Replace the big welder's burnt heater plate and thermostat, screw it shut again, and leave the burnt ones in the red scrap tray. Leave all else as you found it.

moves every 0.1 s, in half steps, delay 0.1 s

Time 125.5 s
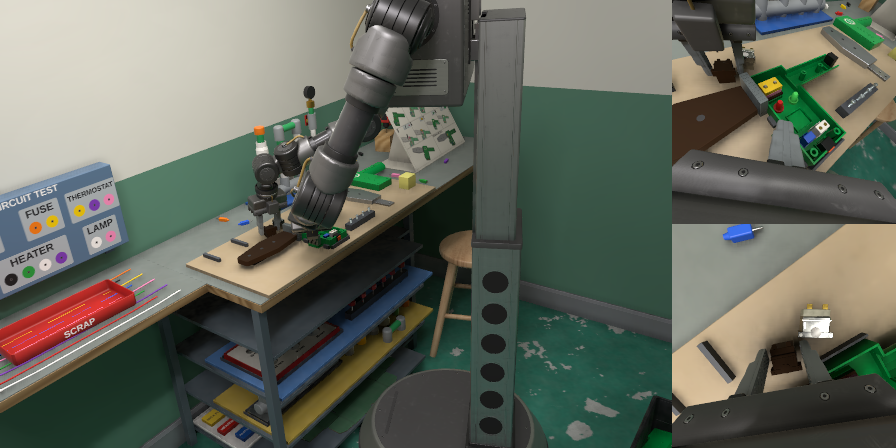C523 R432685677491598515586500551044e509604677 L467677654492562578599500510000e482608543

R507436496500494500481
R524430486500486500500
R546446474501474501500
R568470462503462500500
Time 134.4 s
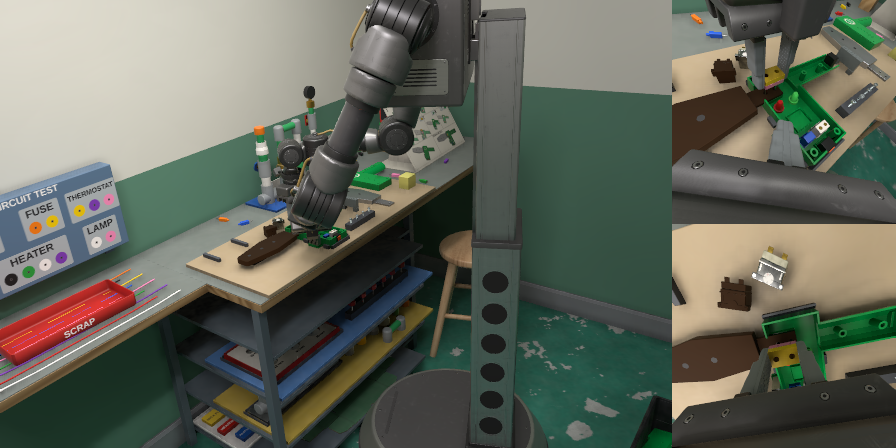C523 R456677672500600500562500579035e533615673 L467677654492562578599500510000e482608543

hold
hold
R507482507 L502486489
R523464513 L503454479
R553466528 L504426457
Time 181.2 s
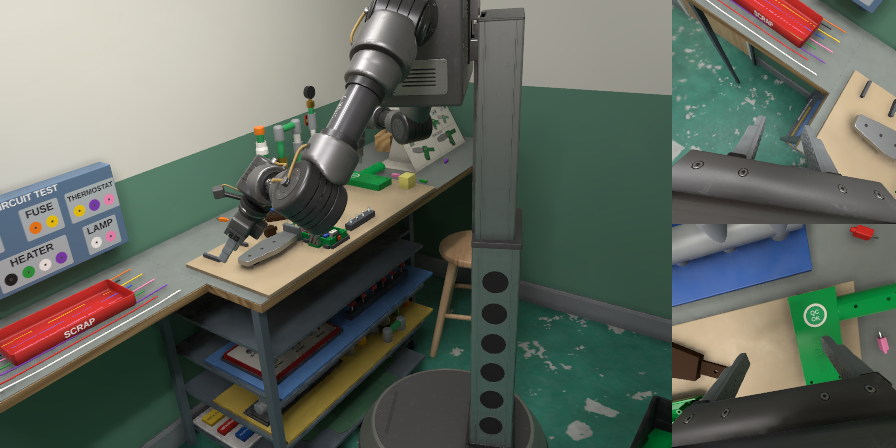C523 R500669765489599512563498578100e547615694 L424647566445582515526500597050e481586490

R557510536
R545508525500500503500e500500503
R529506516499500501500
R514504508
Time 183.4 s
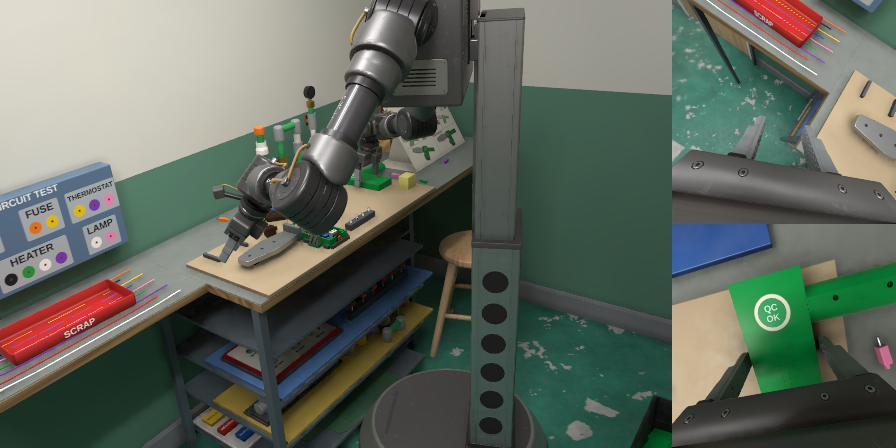C523 R512687773486598511564500577086e552614700 L424647566445582515526500597050e481586490

R500500500500500500490
R500500500500500500490
R500498500500500500490
hold
hold
R500500500
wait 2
R500468500
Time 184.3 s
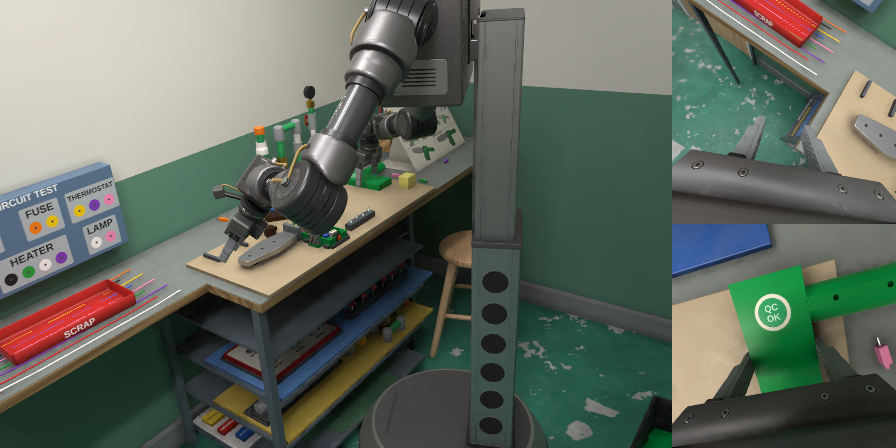C523 R512687773486598511564500577079e552614700 L424647566445582515526500597050e481586490

R498438496
R491412481
R484414458
R472440427
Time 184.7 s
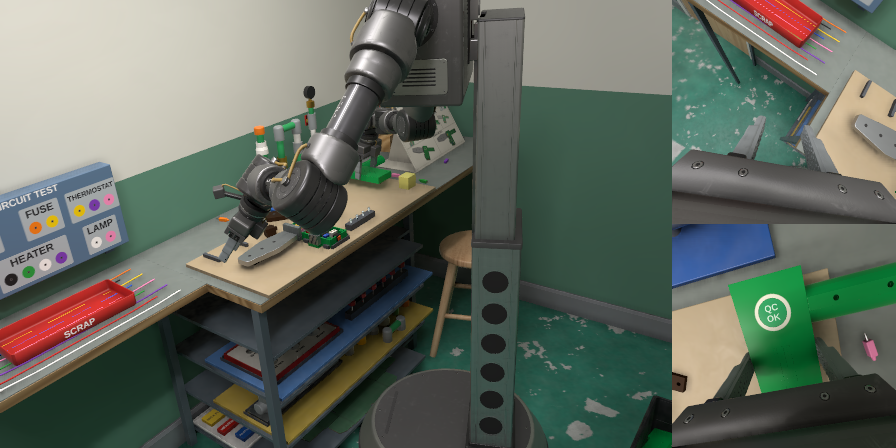C523 R512678772486598511564500577079e550615696 L424647567445582514526500597050e481586490

R461472404
R455496387499498499500
R455502384
R455502384
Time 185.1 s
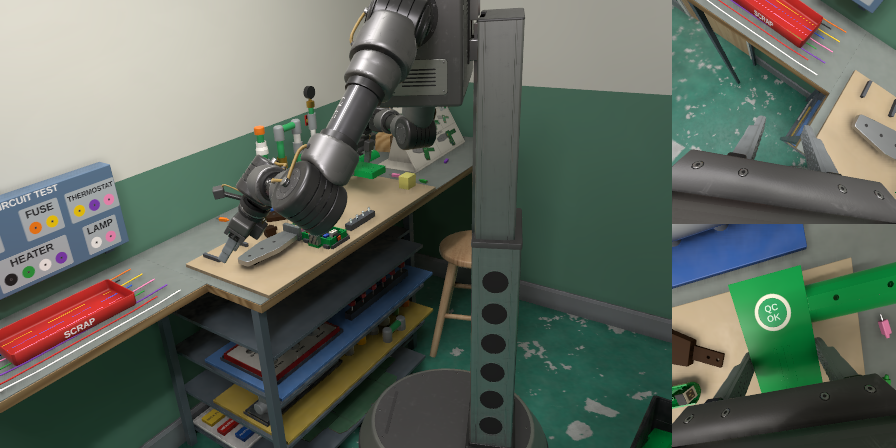C523 R505670756487598512564499577079e549618683 L424647566445582515526500597050e481586490

R453502386
R453500386
R455500387
R455500387
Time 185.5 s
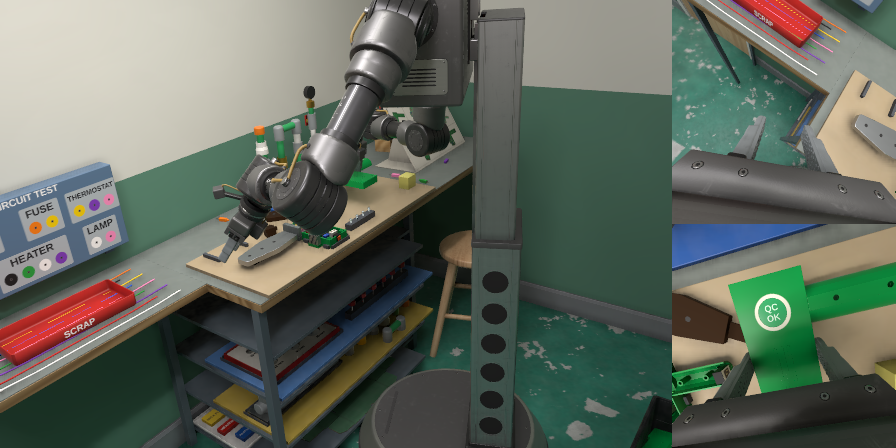C523 R497670735487598511563499577079e557619673 L424647566445582515526500597050e481586490

R453500388500498500500
R452500387
R453500386
R453500386
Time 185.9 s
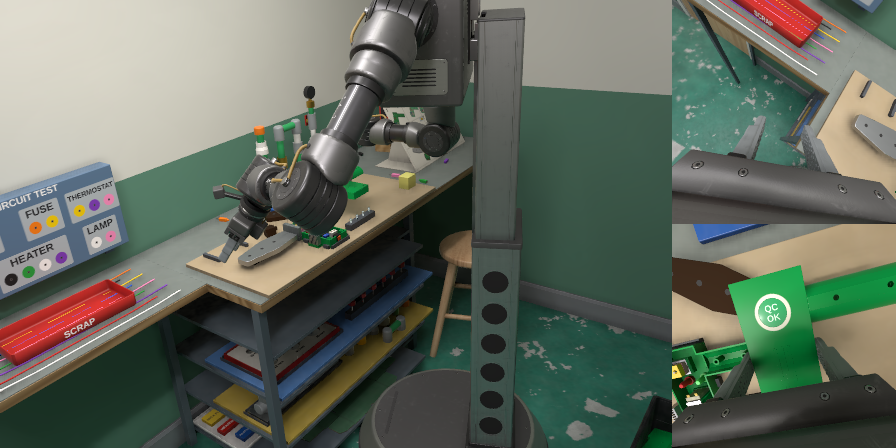C523 R488670714487598512563499578079e565619674 L424647566445582515526500597050e481586490

R455500387
R455500390
R453500388
R453500388
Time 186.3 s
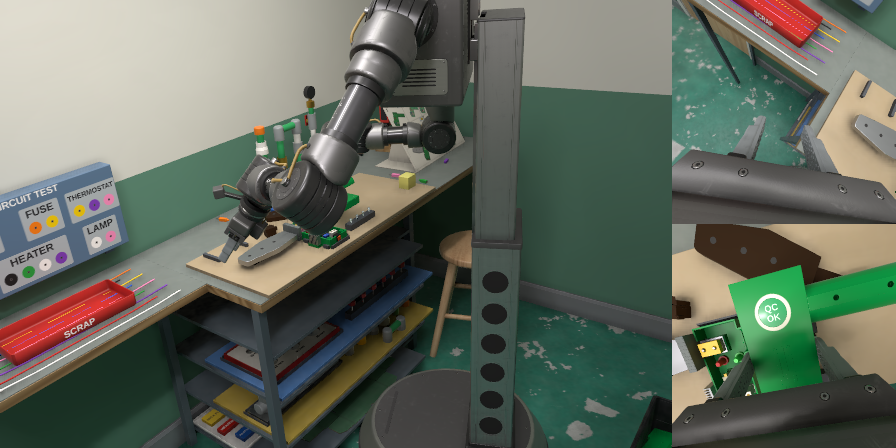C523 R481670695487598512563499578079e564618682 L424647566445582515526500597050e481586490

R454502391
R461510409
R469520433
R483518462
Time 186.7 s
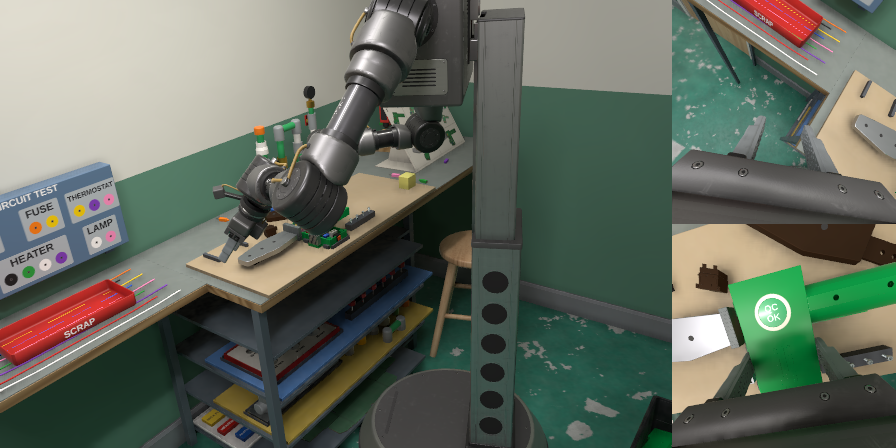C523 R471671672487598511563499578079e554618684 L424647566445582515526500597050e481586490

hold
hold
R501498501500498500500
hold
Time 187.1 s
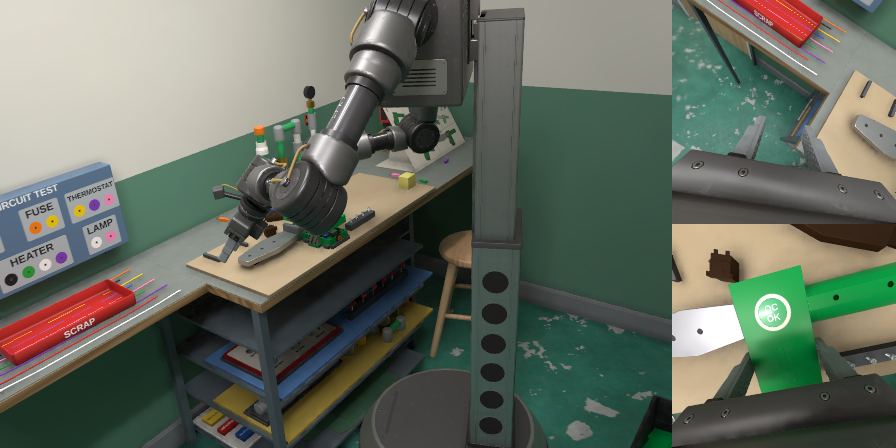C523 R469673667487599511563500578079e551618683 L424647566445582515526500597050e481586490

hold
R500512503
R500522503500500503500
R501526501
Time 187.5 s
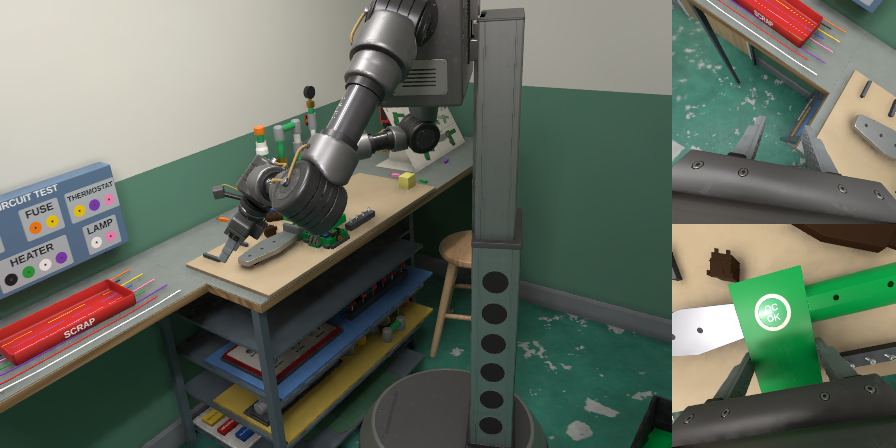C523 R469673667487599511562500578079e551618683 L424647566445582515526500597050e481586490

R500522500
R500516500
R499512499
R500508497
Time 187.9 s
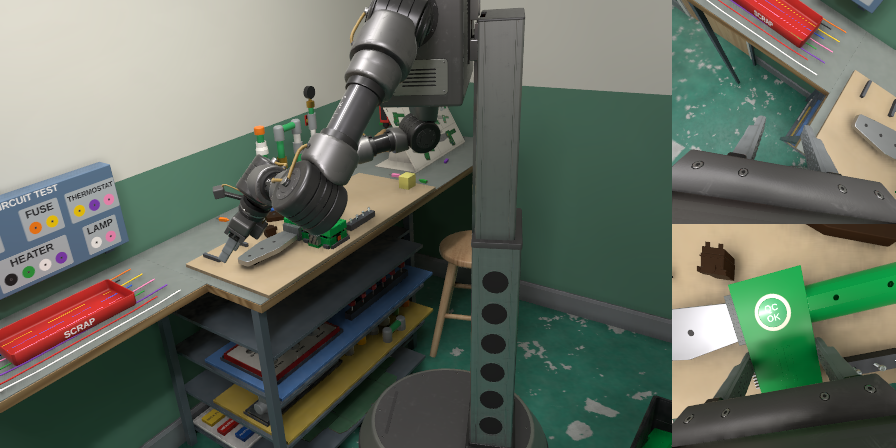C523 R469678667486598511562500578079e551618684 L424647566445582515526500597050e481586490

R499506499
R500504500
hold
hold
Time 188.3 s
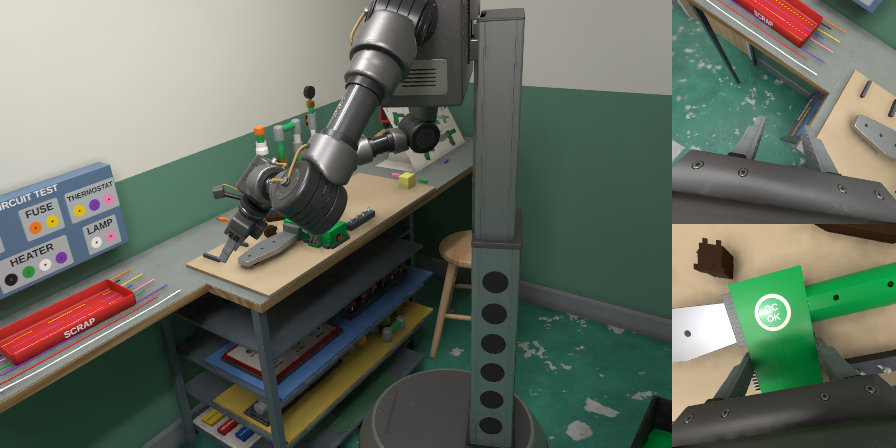C523 R469680667486598511562500578079e551618683 L424647566445582515526500597050e481586490

R500502500500500500515
hold
hold
hold
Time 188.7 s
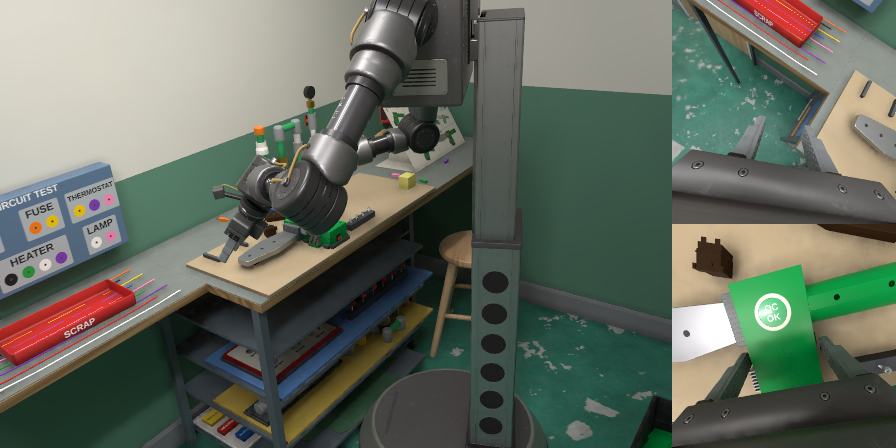C523 R469680667486598511562500578094e551618683 L424647566445582515526500597050e481586490

R501490501
R501474501
R501460501
R500458500
R496468513500502500460
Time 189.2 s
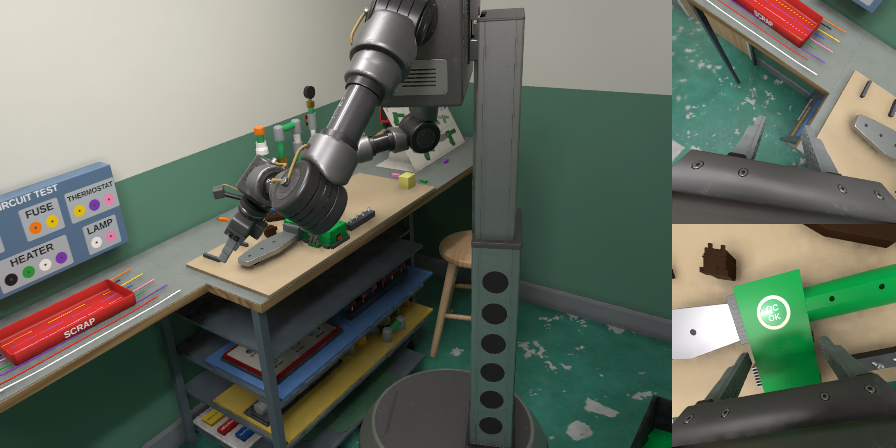C523 R469676667486598511562500578094e551618684 L424647566445582515526500597050e481586490

R489484536500502500460
R482496557500502500460
R478502567500500500460
R480502566500500500460
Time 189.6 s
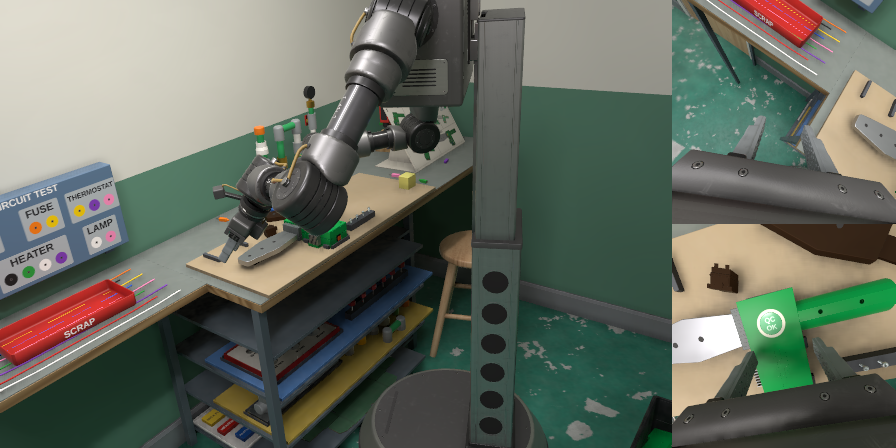C523 R468672672486598511563500578070e551618683 L424647566445582515526500597050e481586490

R481502562500500500466
R485500549
R493500529
hold
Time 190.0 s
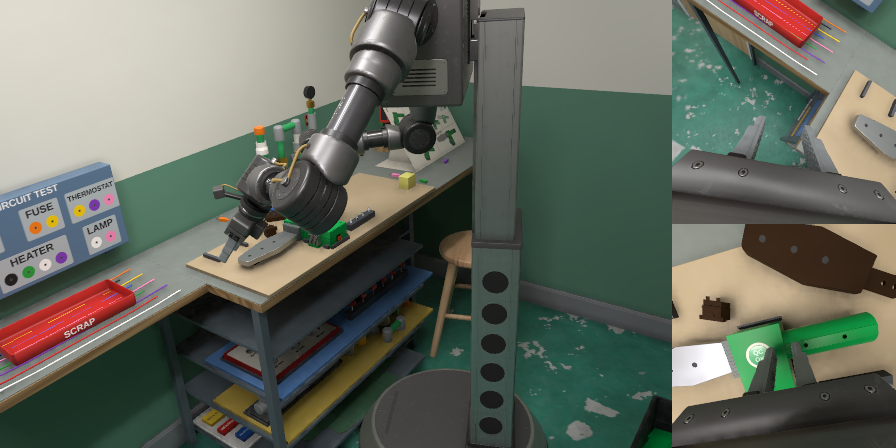C523 R464672684486598511563500578022e549618682 L424647566445582515526500597050e481586490

hold
hold
R501510499
R500520500
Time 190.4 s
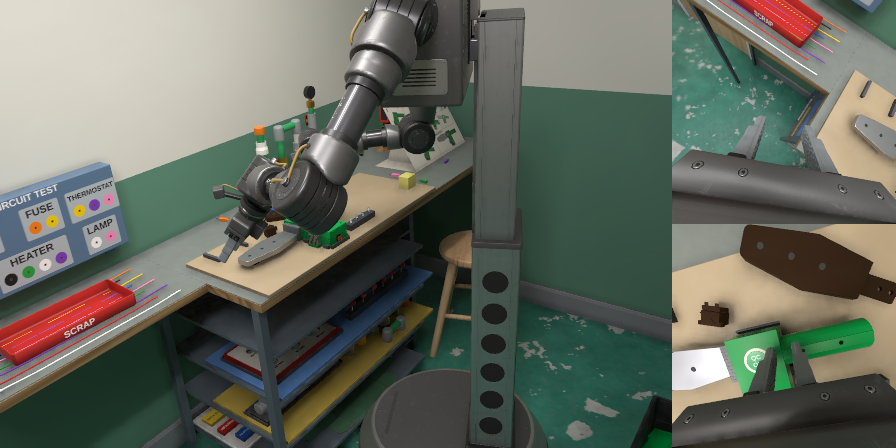C523 R464672685486598511563500578022e549618682 L424647566445582515526500597050e481586490

R500526500
R499526501
R500526500
R500534500
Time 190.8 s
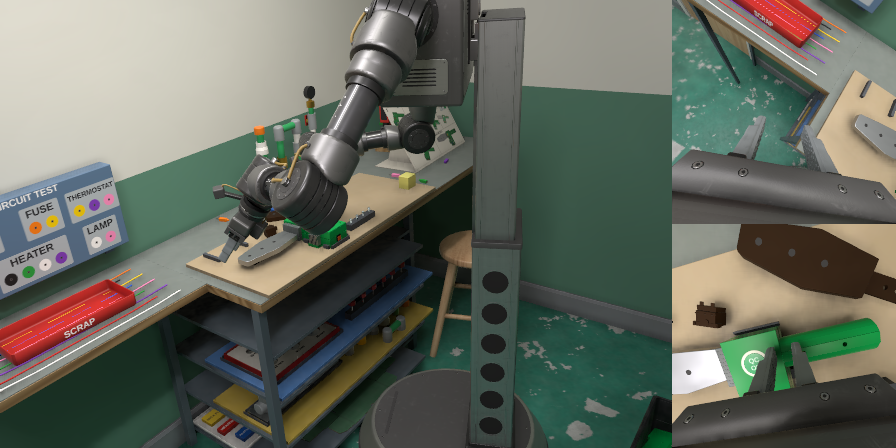C523 R464675685486598511563500578022e549617683 L424647566444582515526500597050e481586490

hold
R500534500
hold
hold
hold
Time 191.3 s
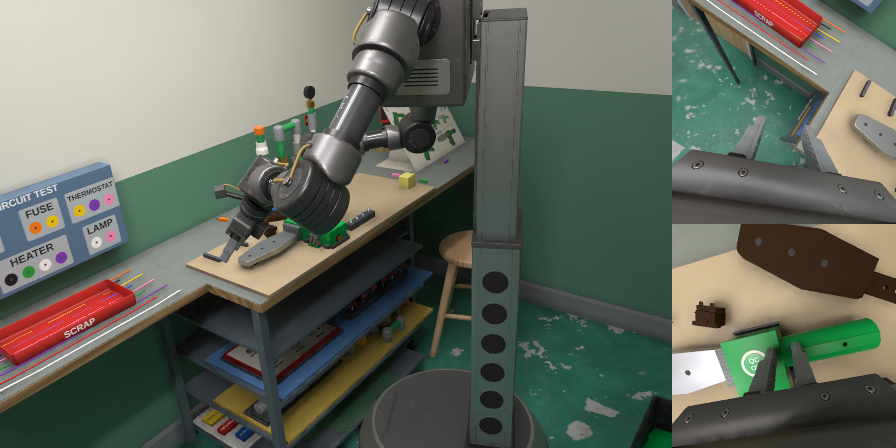C523 R464675685486598511563500578022e549617683 L425647566444582515526500597050e481586490

R500518500
R503500500
R516478504
R536460509500496500500
R574464517501492501500
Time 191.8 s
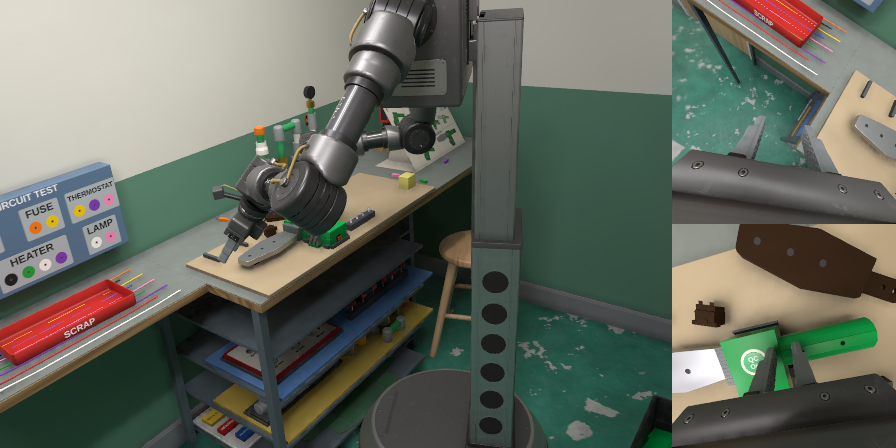C523 R465673686486598511563500578022e550618682 L423648566445582514526500597050e481586490

R606486525501488501500
R623506530501488501500
R623510532501488501500
R624512531503486503500
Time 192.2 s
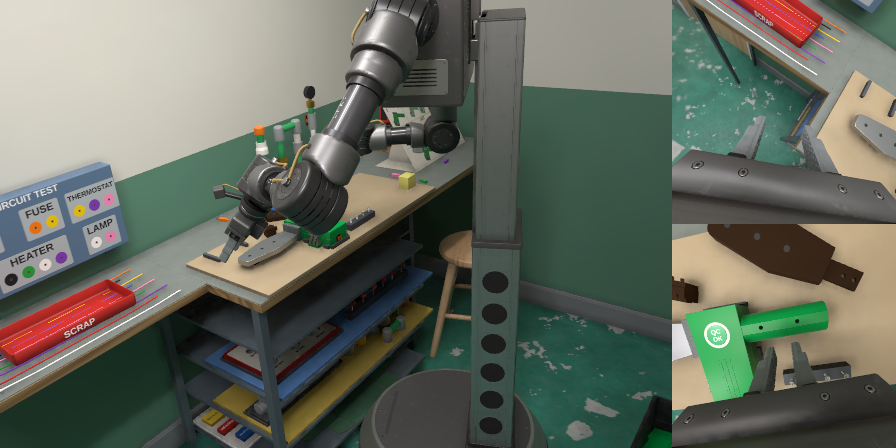C523 R484670690484598511557500582022e567618681 L424647566444582515526500597050e481586490

R620510530503486503500
R608508524501488501500
R587506521501492501500
R554504512
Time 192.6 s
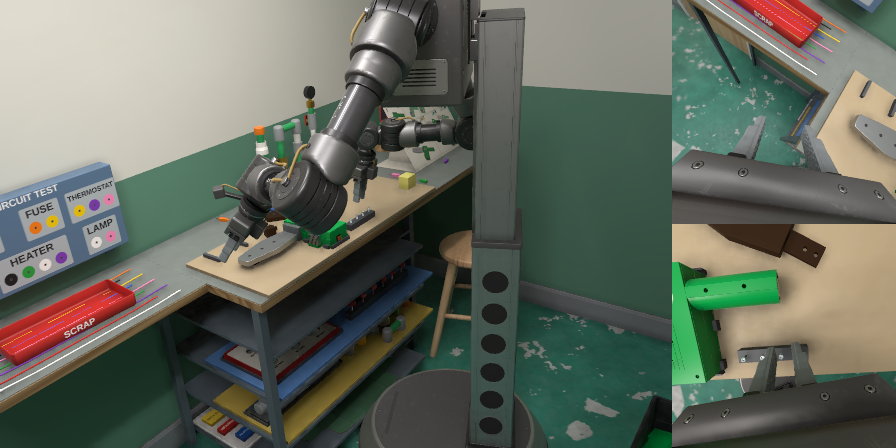C523 R506672695482598510550500587022e589615671 L424647566444582515526500597050e481586490

R523502508
hold
hold
hold
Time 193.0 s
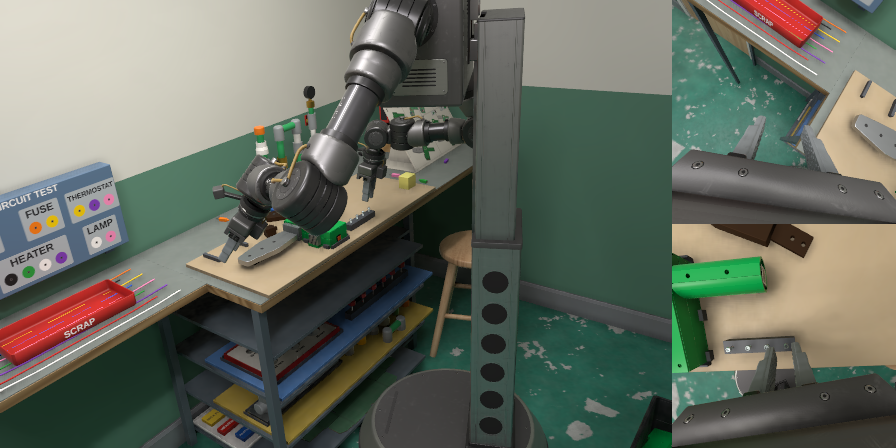C523 R511672697482598510549500587022e593613665 L424647566445582515526500597050e481586490

R499522501e499502518
R499544504e501502534
R500554506e501500540
R500544503e501498531
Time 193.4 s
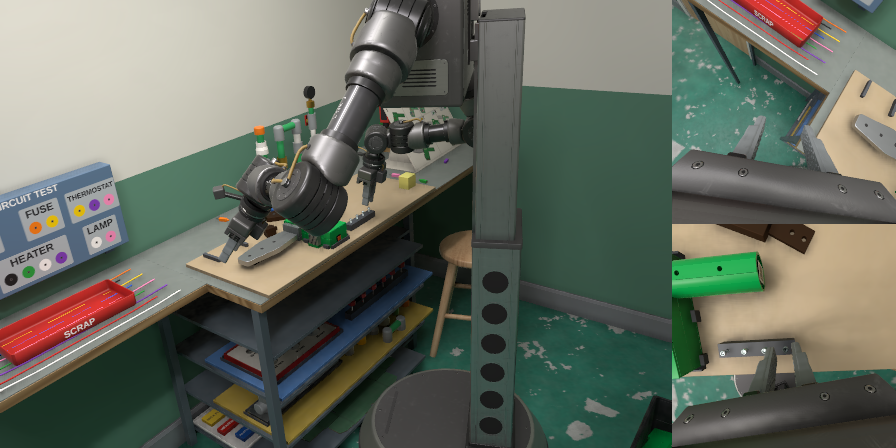C523 R510677697482598511549500587022e594613668 L424647566445582515526500597050e481586490

R500526500e501498517
R500512500e499500507
Re499502499
hold
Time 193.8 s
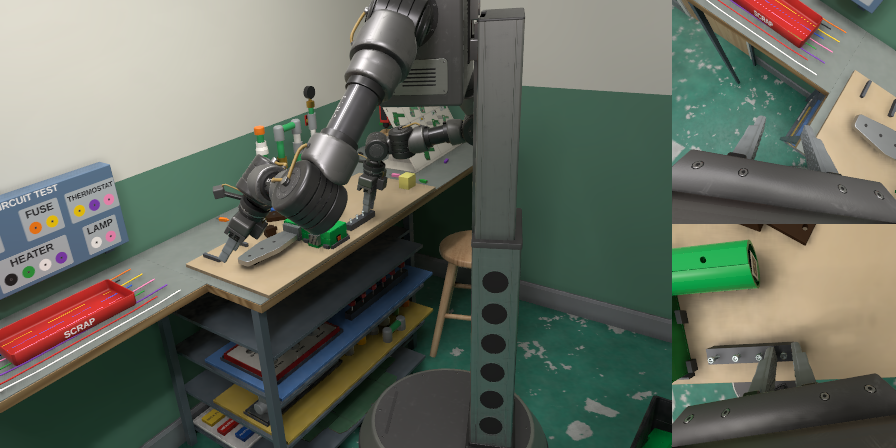C523 R510682697482598511549500587022e594613672 L424647566445582515526500597050e481586490

hold
R500500500500498500478
hold
hold
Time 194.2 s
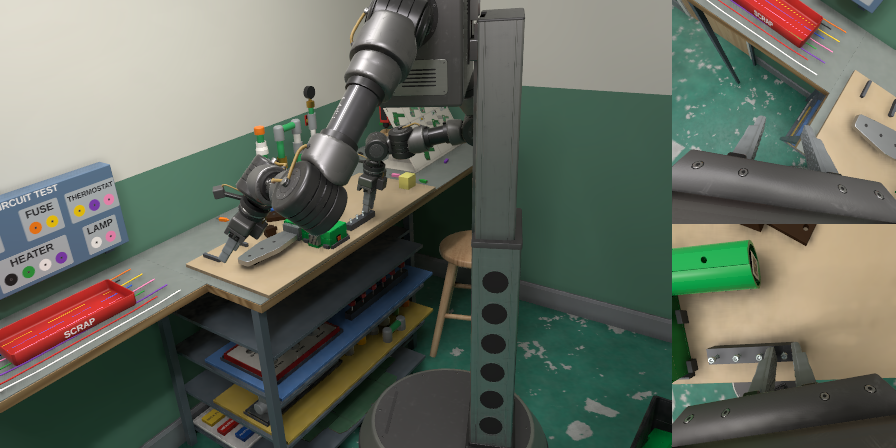C523 R510682697482598510549500587022e594613672 L424647566445582515526500597050e481586490

hold
hold
hold
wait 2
R500472500
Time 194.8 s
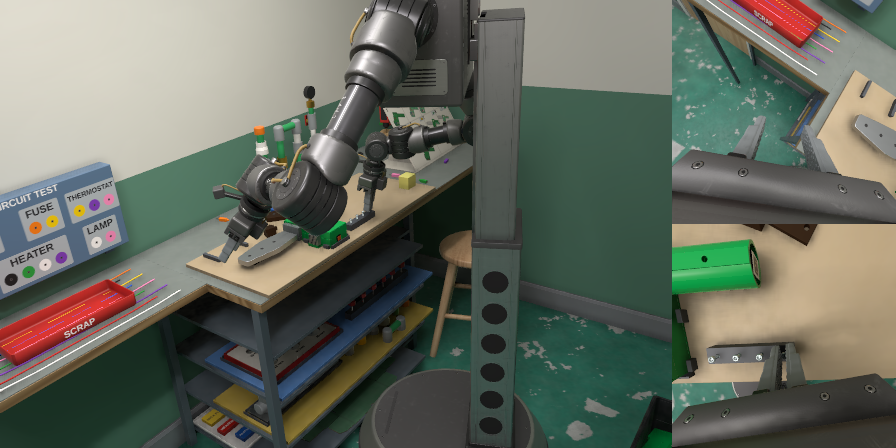C523 R510682697482598510548500588008e594613672 L424647566445582515526500597050e481586490

R497442500499502499500
R489412500
R475408501
R441432505500500500500
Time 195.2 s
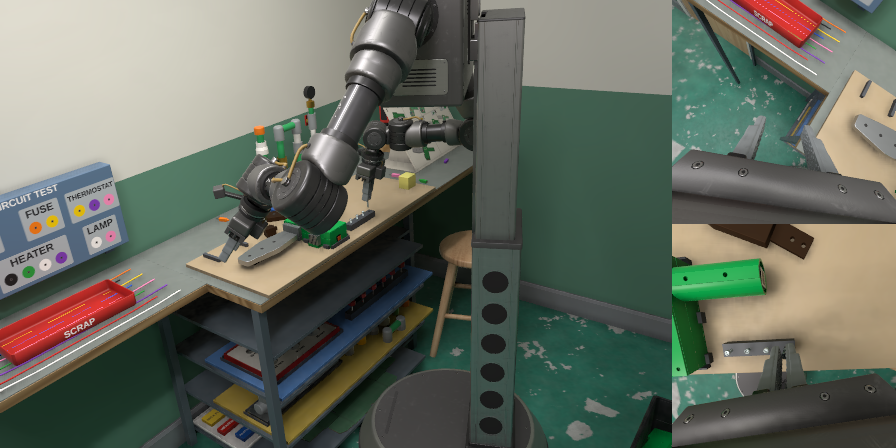C523 R509671697482598510549500587008e591613664 L424647566444582515526500597050e481586490

R404466509
R379492516
R378502517
R394510511
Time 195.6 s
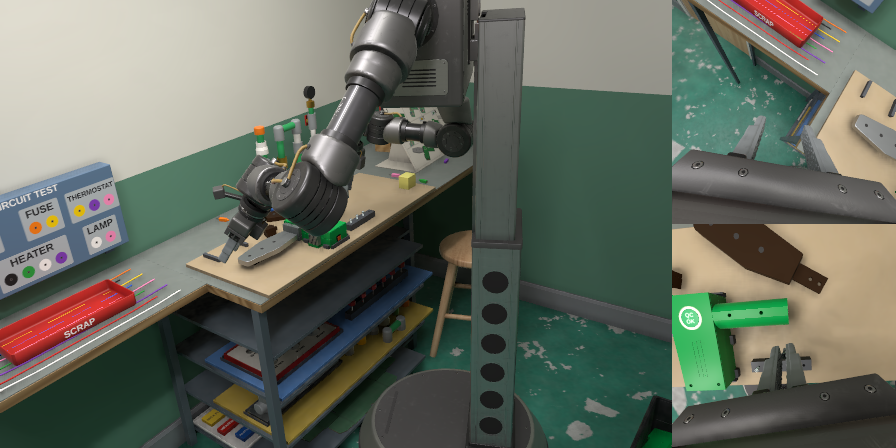C523 R492665699482598510549500587008e576617666 L424647566445582515526500597050e481586490

R419514504
R453512500
hold
R497500500
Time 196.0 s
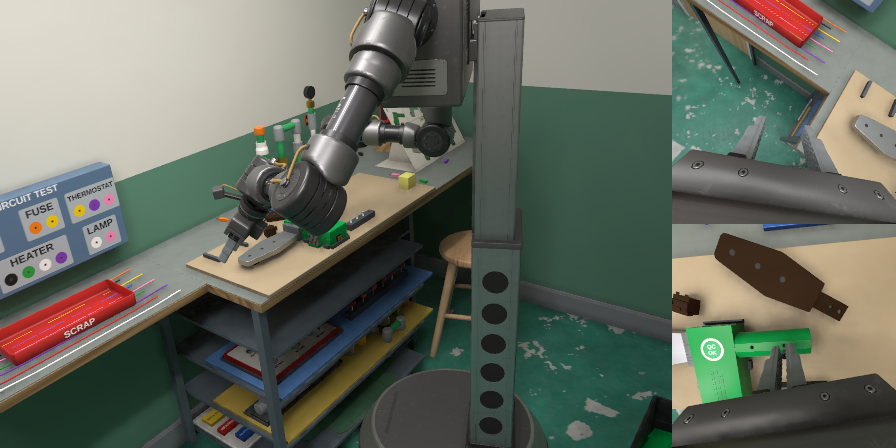C523 R478667700482598510549500587008e562619675 L424647566445582515526500597050e481586490

hold
hold
R497508500506500500500
R497516500510500498500
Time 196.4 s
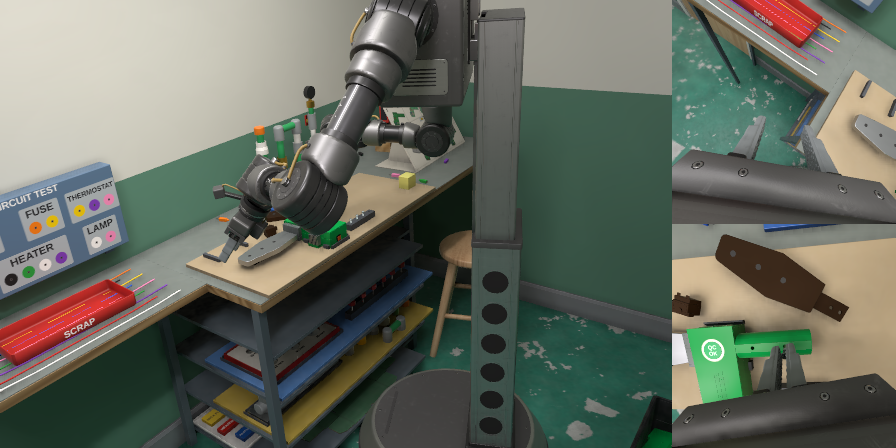C523 R478667700482598510549500587008e562619675 L424647566445582515526500597050e481586490

R500520503
R500516503503498500500
R500510500
hold
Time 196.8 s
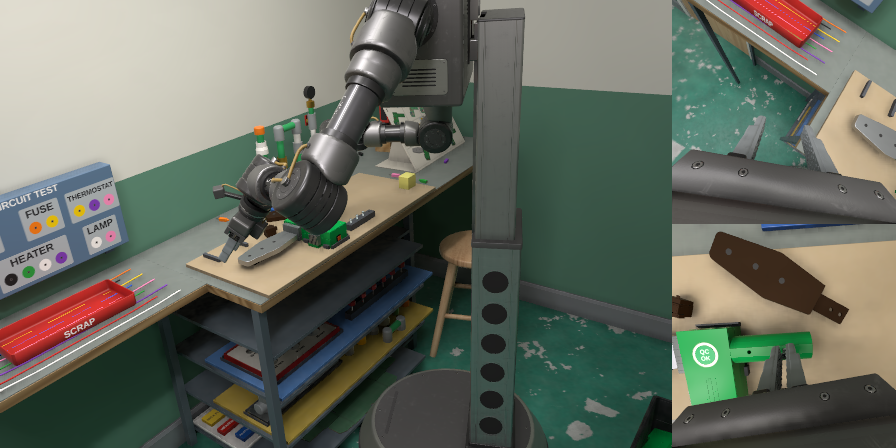C523 R477670701482597514548496587008e564618683 L424647567445582514526500597050e481586490

hold
hold
hold
R501520501
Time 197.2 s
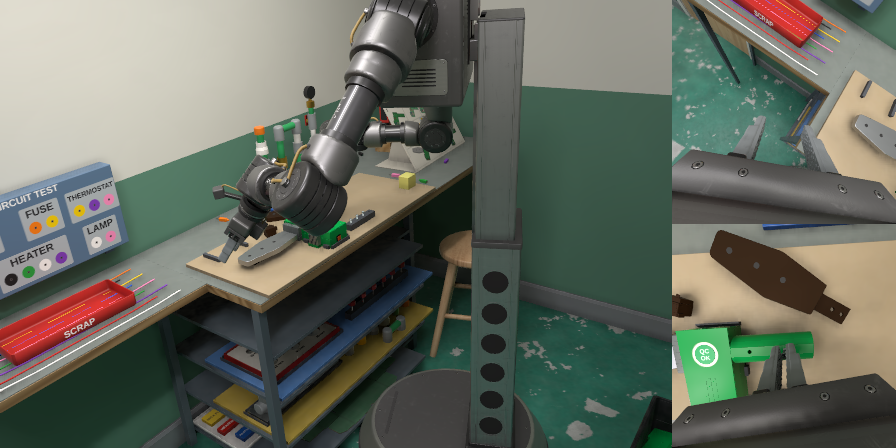C523 R477670700482597514548496588008e564618683 L424647566445582515526500597050e481586490

R500536500500502500514
R500534500
hold
hold
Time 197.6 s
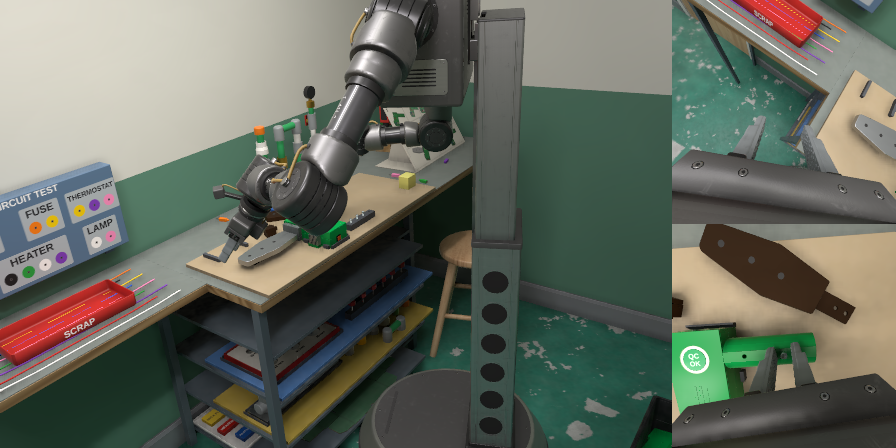C523 R477675701483597514549496587022e564618685 L424647566445582515526500597050e481586490

R501500499
R514484494
R532468486
R563470476497498500500
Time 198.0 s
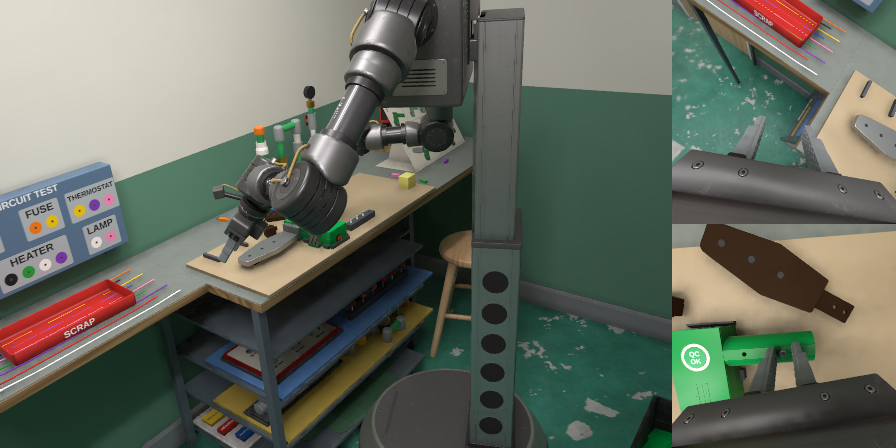C523 R478674700483597514549496587022e565618685 L424647566445582515526500597050e481586490

R591486470496500502500
R608500466496500502500
R605506466496500502500
R585528473e585476508
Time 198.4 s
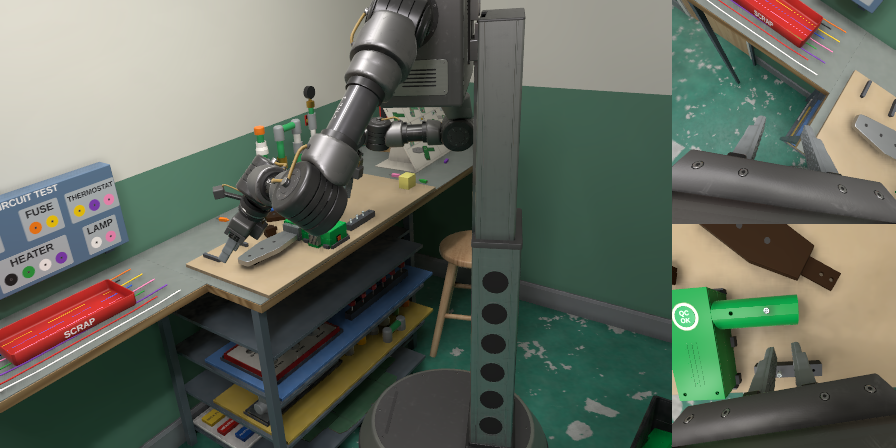C523 R495671694481598512549499587022e579617678 L424647566445582515526500597050e481586490

R557550480497500500500e557478542
R531562490
R513554498
R503534500
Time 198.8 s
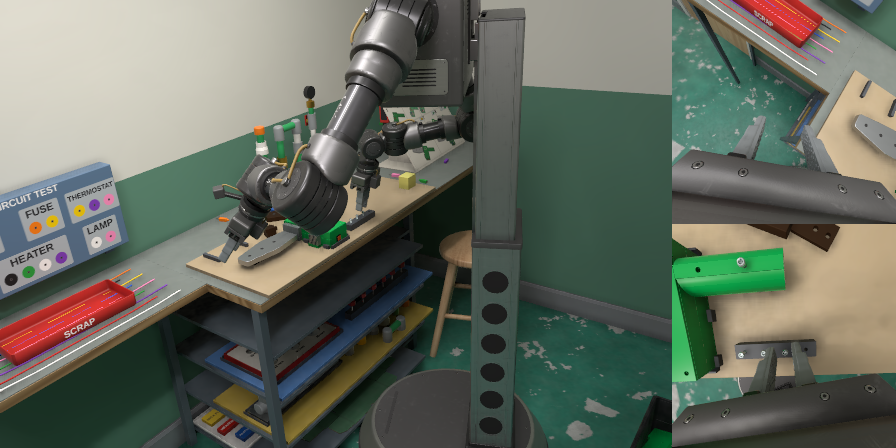C523 R505679691481598511548500587022e592613684 L424647566444582515526500597050e481586490

hold
hold
hold
R501500501500500500478
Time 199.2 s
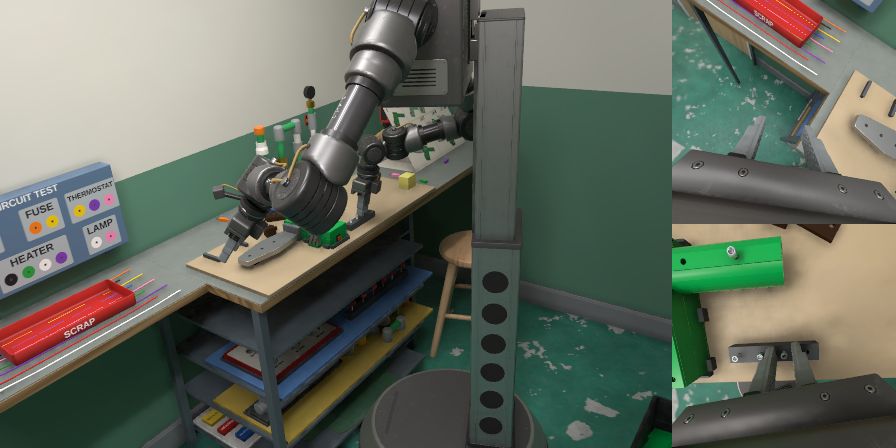C523 R505682691481598510549500587022e591612687 L424647566445582515526500597050e481586490

hold
hold
hold
hold
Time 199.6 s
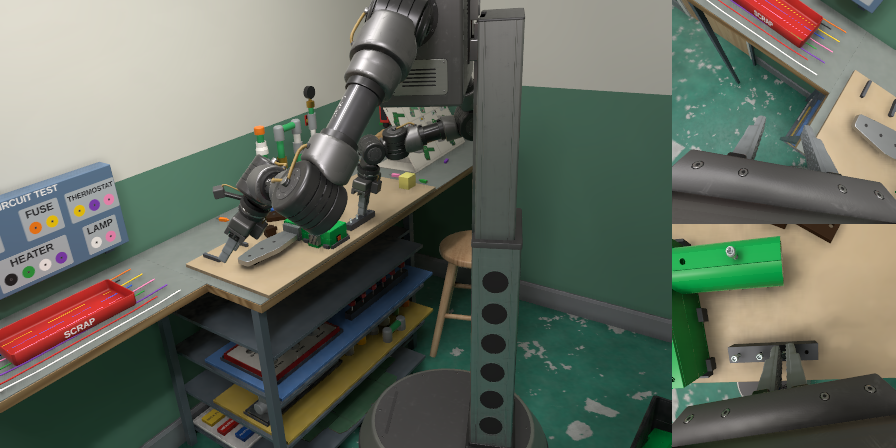C523 R505682691481598510549500587008e592612687 L424647566445582515526500597050e481586490

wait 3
R499474499
R499448499
R496422499
R489416500
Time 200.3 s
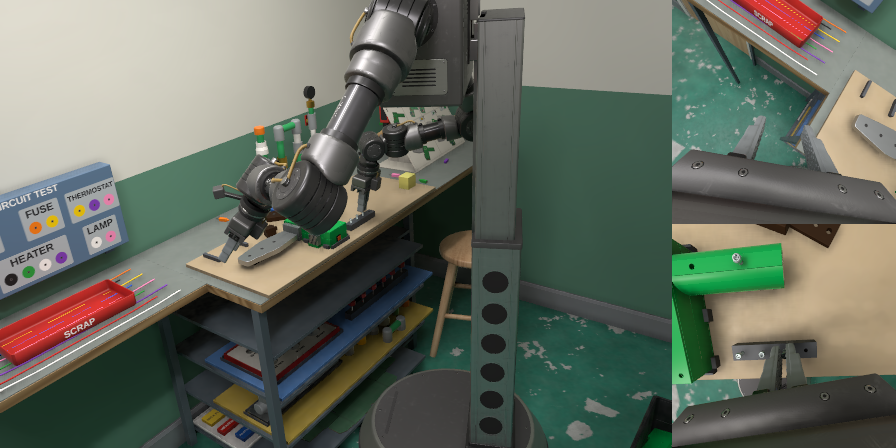C523 R505680691481598510549500587008e592613684 L424647566445582515526500597050e481586490

R457430499
R423456497
R398482498
R391496500
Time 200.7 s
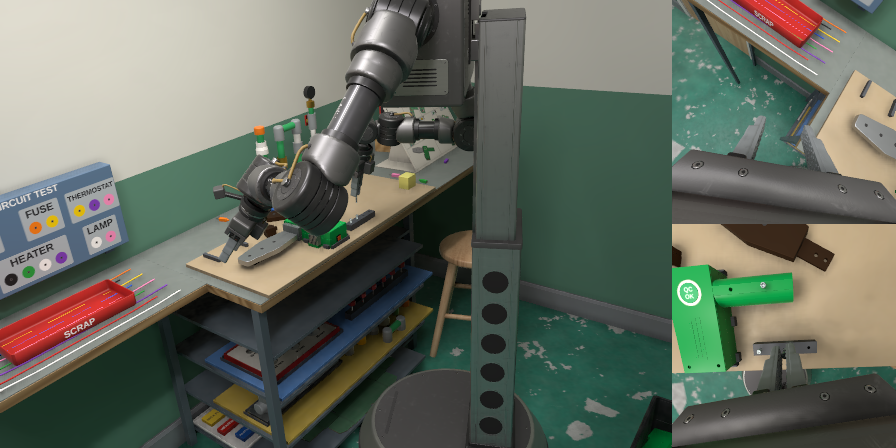C523 R499665690481598510549500587008e584616672 L424647566444582515526500597050e481586490

R390500498499500499500
R394500494
R409506492
R433514495
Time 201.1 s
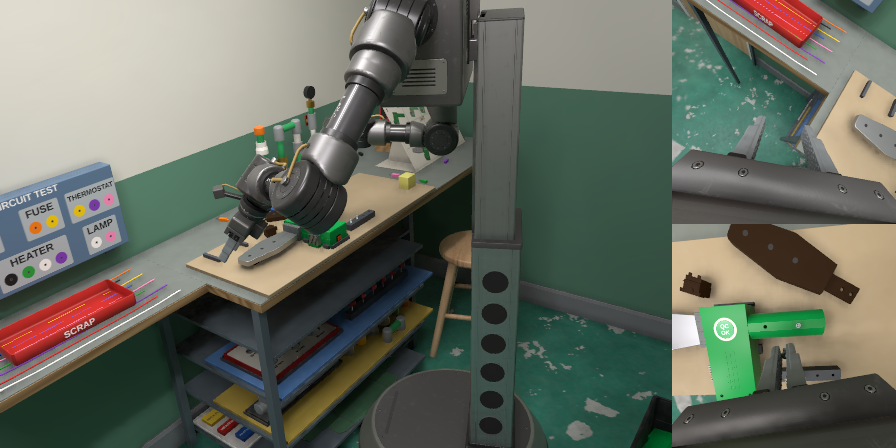C523 R478665690482598510549500587008e564619677 L424647567445582514526500597050e481586490

R462514500
R485506502
hold
hold
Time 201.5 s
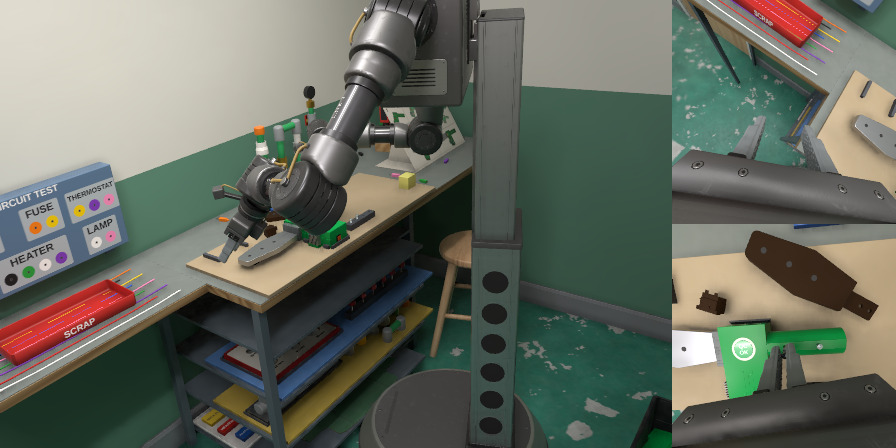C523 R469667689482598510549500587008e556618680 L424647566445582515526500597050e481586490

hold
hold
R497506500506502500500
R497514500511504500500
